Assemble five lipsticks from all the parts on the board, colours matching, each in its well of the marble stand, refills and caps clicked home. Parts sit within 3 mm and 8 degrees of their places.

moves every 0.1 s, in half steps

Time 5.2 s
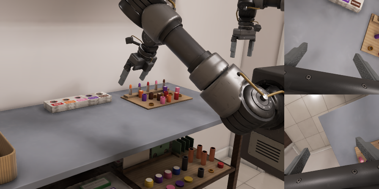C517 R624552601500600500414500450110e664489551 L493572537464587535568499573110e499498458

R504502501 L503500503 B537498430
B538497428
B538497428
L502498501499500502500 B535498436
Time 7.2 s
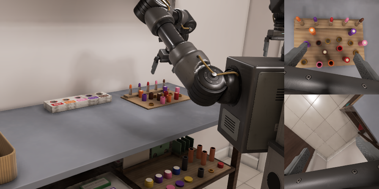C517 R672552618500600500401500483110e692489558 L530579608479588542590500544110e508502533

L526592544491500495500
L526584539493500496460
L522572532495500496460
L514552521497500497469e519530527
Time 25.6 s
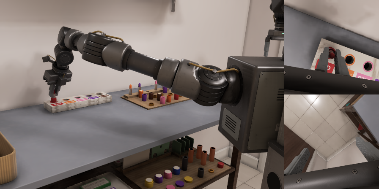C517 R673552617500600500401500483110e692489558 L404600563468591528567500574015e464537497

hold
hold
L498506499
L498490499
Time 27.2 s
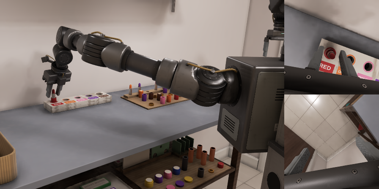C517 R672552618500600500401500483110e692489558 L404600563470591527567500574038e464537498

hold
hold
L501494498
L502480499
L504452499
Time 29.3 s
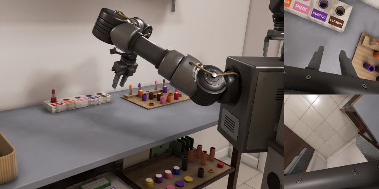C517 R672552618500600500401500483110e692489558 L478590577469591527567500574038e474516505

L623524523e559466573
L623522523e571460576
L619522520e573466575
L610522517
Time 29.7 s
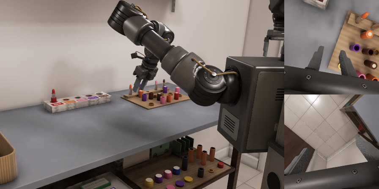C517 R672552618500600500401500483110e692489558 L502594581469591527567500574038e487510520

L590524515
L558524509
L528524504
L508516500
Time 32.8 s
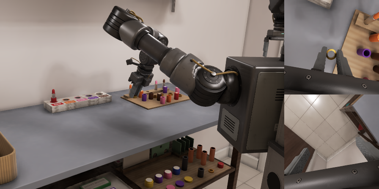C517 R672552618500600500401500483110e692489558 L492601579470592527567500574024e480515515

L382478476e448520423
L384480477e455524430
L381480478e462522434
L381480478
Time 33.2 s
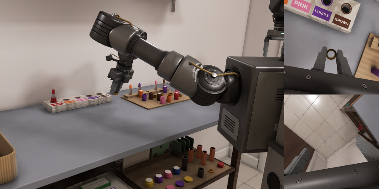C517 R672552618500600500401500483110e692489558 L469597575470592527567500574024e470520500

L381478478
L384478477
L384480477e479530464
L384478477e485524474
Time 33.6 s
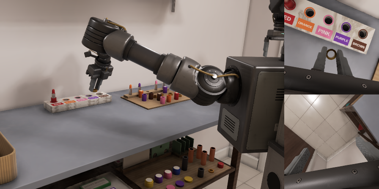C517 R672552618500600500401500483110e692489558 L446593570471592527567500574024e466525491

L382480476e492514485
L383478479e499502498
L381476478e500510508
L385476479
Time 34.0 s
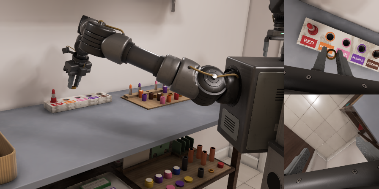C517 R672552618500600500401500483110e692489558 L423589565471592527567500574024e465527490

L393482480
L410488485
L442500493
L470512497
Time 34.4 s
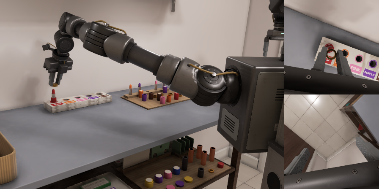C517 R672552618500600500401500483110e692489558 L406586562471592527567499574024e467528498

L489512501
hold
hold
hold
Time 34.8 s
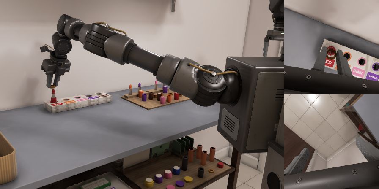C517 R672552618500600500401500483110e692489558 L404588562470591527567500574024e467529498

hold
hold
L503504505e498510506
L503510511e499516504
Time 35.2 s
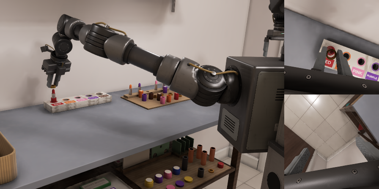C517 R672552618500600500401500483110e692489558 L404589562470591527567500574024e467529499

L501518509505500506500e486526477
L501524504511500512500
L501526498514500515500
L503522497514500515500
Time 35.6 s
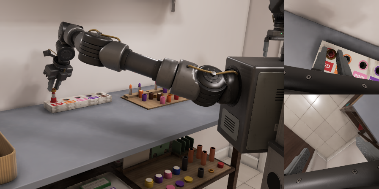C517 R672552618500600500401500483110e692489558 L404593563463587533567500574024e463535491

L502516499510500509500
L502508501507500504500e490524478
L499504504
L497502503498500499500
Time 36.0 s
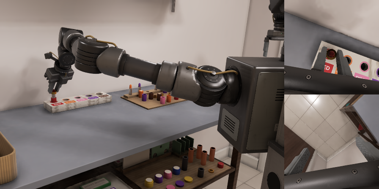C517 R672552618500600500401500483110e692489558 L404595563460584536567499574024e461539485

L498504501490500491500
L500506500484500485500
L502506501488500486500
L502502501494500494500
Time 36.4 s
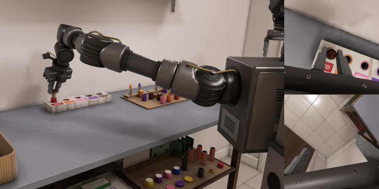C517 R672552618500600500401500483110e692489558 L404596564467590530567500574024e463536494

hold
hold
hold
L502508501497500497500
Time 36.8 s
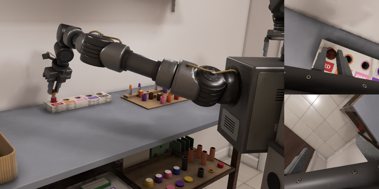C517 R672552618500600500401500483110e692489558 L404596563467590529567500574024e463536495

L502518501495500494500
L500522500
L500520500499500498515
hold
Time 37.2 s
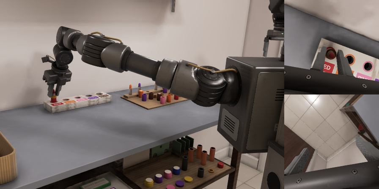C517 R672552618500600500401500483110e692489558 L404600563470591527567500574033e464537498

hold
hold
L500500500
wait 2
L500482500
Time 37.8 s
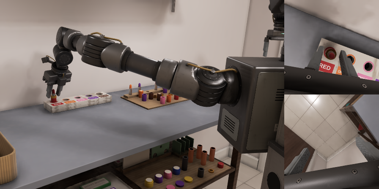C517 R672552618500600500401500483110e692489558 L404600563470591528567500574039e464537498

L502462501
L511430504
L525408508
L553408518499502502500
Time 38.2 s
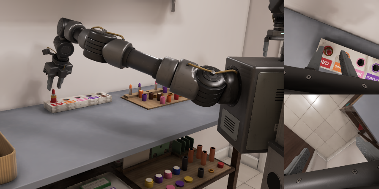C517 R672552618500600500401500483110e691489558 L405592564470591528567499574039e466532499

L580428525
L601462533500504500500e500474479
L610492536e501480484
L615512539e504480493
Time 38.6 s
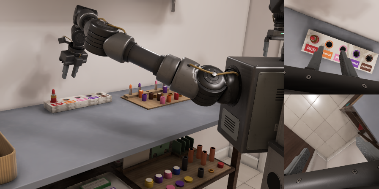C517 R672552618500600500401500483110e692489558 L423579570470591528568500573039e467526496

L618518538498502499500e508484502
L617516540498504499500e512484516
L620518539501504498500e518478524
L617518540501504498500e522478532
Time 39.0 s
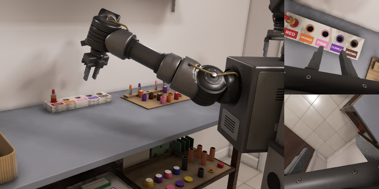C517 R672552618500600500401500483110e692489558 L446582578470591529570501572039e469522498

L618518538e525480541
L618518538499504498500e527484550
L618518538e536474553
L617518540501504498500e545468558
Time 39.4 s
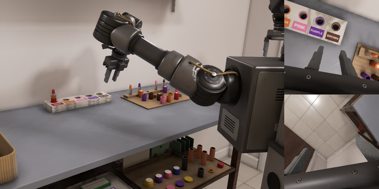C517 R672552618500600500401500483110e692489558 L468586585471591529571500570039e474518507

L615518539e550472561
L618516538e551480566
L616516538501504498500e555486567
L618516538
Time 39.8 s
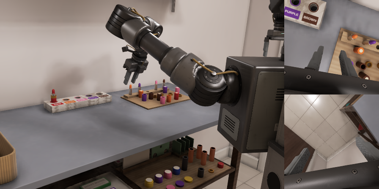C517 R672552618500600500401500483110e692489558 L488589592471591529572500570039e484513520

L616516538500504500500
L616516538
L615516539500504500500e586480566
L615514539e595478560
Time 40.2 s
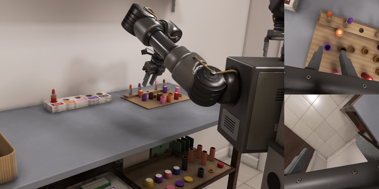C517 R672552618500600500401500483110e692489558 L514592601472591530574500568039e499511534

L614514539e593488558
L616516538501502498500e591504557
L614516539501504498500
L605516534
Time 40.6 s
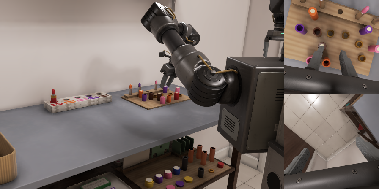C517 R672552618500600500401500483110e692489558 L533595607473591531574500567039e517511545

L589516529
L559520518
L529522509
L508516502
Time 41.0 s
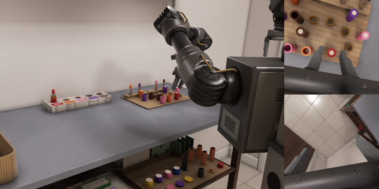C517 R672552618500600500401500483110e692489558 L549599612473591531575500566039e528514551

hold
hold
hold
L502508501
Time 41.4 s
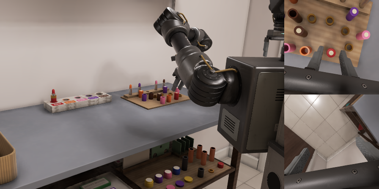C517 R672552618500600500401500483110e692489558 L549600613473591531575500566039e528514551

L499520502
L499530502
L499532502
L500530500
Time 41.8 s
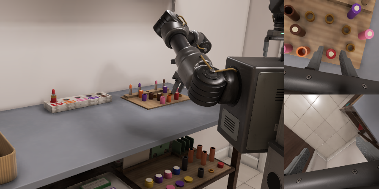C517 R672552618500600500401500483110e692489558 L549605613473591531575500566039e528517553

L500522500
L500510500
hold
hold
L500500500500500500462
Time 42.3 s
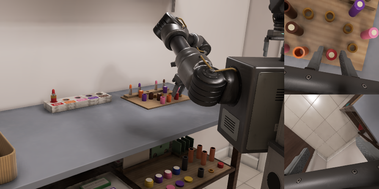C517 R672552618500600500401500483110e692489558 L549608613473591531575500566039e528519553

hold
hold
hold
hold
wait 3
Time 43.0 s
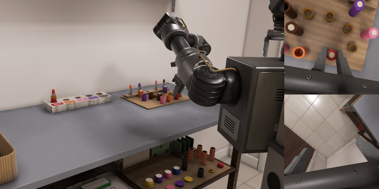C517 R672552618500600500401500483110e692489558 L549608613473591531575500566023e528519554

L499482498
L493464496
L470440489e479456473
L443430481
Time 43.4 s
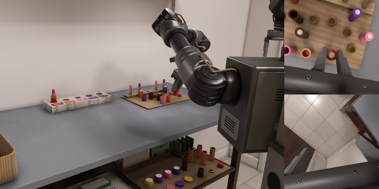C517 R672552618500600500401500483110e692489558 L547602612473591531575500566023e526515551

L413442469498498499500
L391464460
L383482458500496500500
L381488459
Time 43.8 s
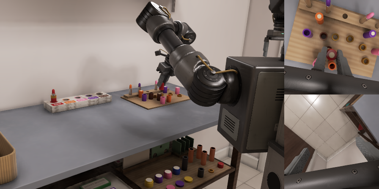C517 R672552618500600500401500483110e692489558 L525593604473591530574499567023e510510541

L383488458499496502500e415496436
L383488458e422498434
L383488458e423502430
L383490460500496500500e425508429
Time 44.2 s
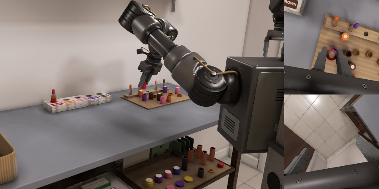C517 R672552618500600500401500483110e692489558 L502591596472591530573500568023e494510528

L381488459e430510428
L383488458500496500500e436514430
L383488458e442516430
L381488457500496500500e448518432
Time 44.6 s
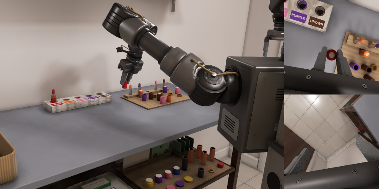C517 R672552618500600500401500483110e692489558 L479589588472591529572500570023e481512514

L381490457e455520436
L383488460499496502500e460520440
L383488460499496502500e465520443
L381488457e470520449
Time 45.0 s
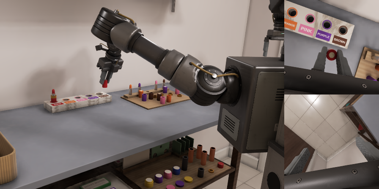C517 R672552618500600500401500483110e692489558 L456587580471592528570500571023e473516502

L383488458500496500500e472526456
L383488458e474532463
L381488459501496502500e480526471
L381490459
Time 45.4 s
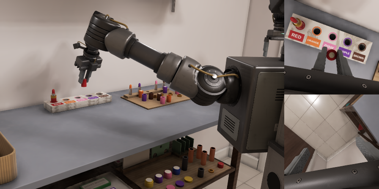C517 R672552618500600500401500483110e692489558 L433585572471591528569500573023e468522494

L383488460499496502500e492518493
L385488459
L394490463
L407494469499498502500
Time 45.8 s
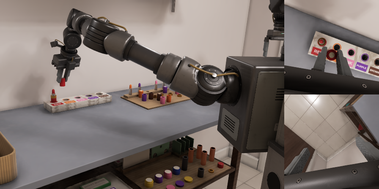C517 R672552618500600500401500483110e692489558 L412583564471592527568500574023e467524495

L437504481e503518524
L467514490e499518510
L489514496e497516497
Le499506498
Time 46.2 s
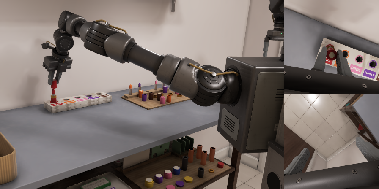C517 R672552618500600500401500483110e692489558 L405585562470591527567500574023e467527498

hold
hold
hold
hold
L496504507
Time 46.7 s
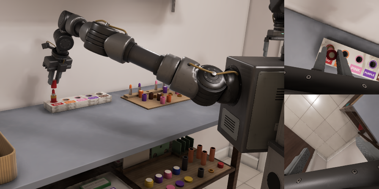C517 R672552618500600500401500483110e692489558 L405585562470591527567500574023e467527498

L492510512502500501500
L495518509506500506500
L499524502511500512500e471534439
L501526496514500515500e466548421
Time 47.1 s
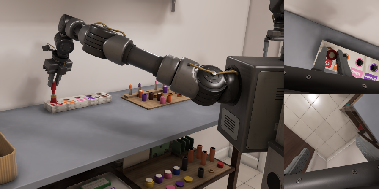C517 R672552618500600500401500483110e692489558 L405588563466589530567501574023e465530494

L502524494514500515500
L502516499510500509500
L504508501
L501502502502500501500
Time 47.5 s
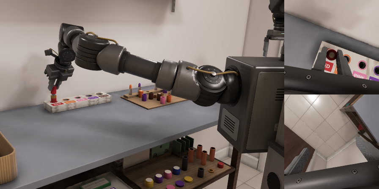C517 R672552618500600500401500483110e692489558 L405592563460585536567500574023e461537485

L497502503500500500500
L495506503492500491500
L496508501484500483500
L499506504486500485500
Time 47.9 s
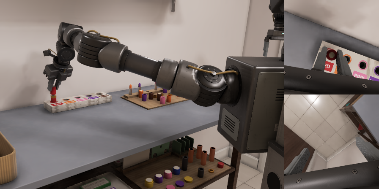C517 R672552617500600500401500483110e692489558 L404592563463587534567500574023e463535491

hold
hold
hold
hold
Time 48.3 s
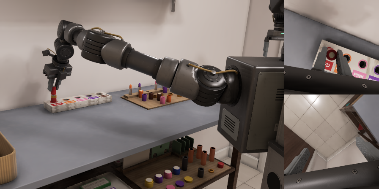C517 R672552618500600500401500483110e692489558 L404593563467590529567500574023e464534496

hold
hold
hold
L501506498499500498500
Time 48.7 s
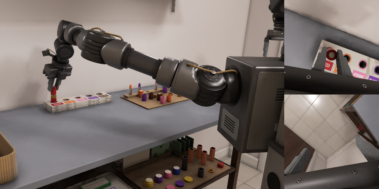C517 R672552618500600500401500483110e692489558 L404593563467590529567500574023e464534496

L500516500495500494500
L500524500
L499526502
L498534499
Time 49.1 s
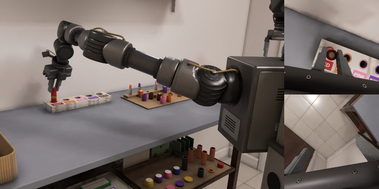C517 R673552618500600500401500483110e692489558 L404594564469591528567500574023e465534498

L496540499
hold
L496540501
hold
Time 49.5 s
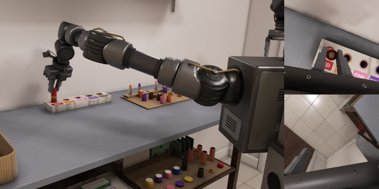C517 R673552617499600500401500483110e692489558 L405594563468590528567501574023e464535497

hold
L496514499
L496492499
L498488501
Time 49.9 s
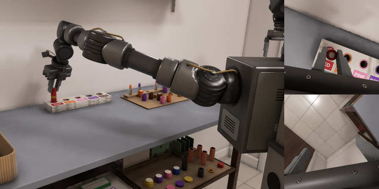C517 R672552618500600500401500483110e692489558 L404594563469591528567500574023e465534498

L499488502
hold
hold
hold
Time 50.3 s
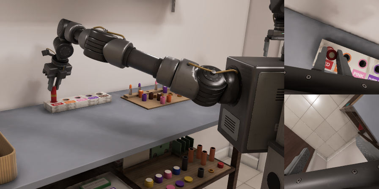C517 R672552618500600500401500483110e692489558 L404593564469591527567500574023e466533500

L500506500
L500510500500500500515
L500510500
hold
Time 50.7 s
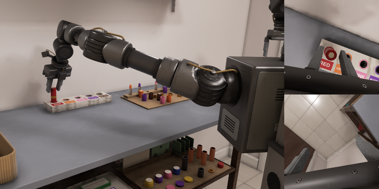C517 R672552618500600500401500483110e692489558 L404594564470591527567500574038e465534499

hold
L500498500
L502492501
L502484501
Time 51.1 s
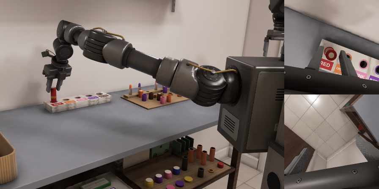C517 R672552618500600500401500483110e692489558 L404594564470591527567500574038e465534499

L504462499
L508436500
L525414506
L548410513498500499500
